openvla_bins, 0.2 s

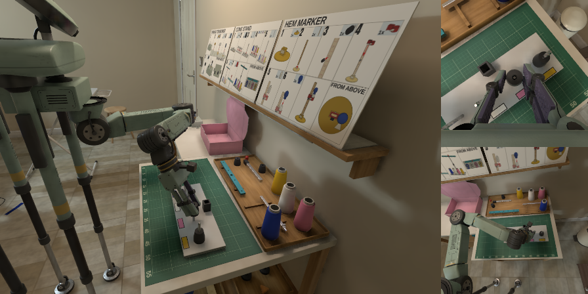R -88 189 696, 44 86 25, -30 40 -87, 33. Base. Camera 549, 4 -90 -43

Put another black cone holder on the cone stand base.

128 143 135 128 128 128 0 128 128 128
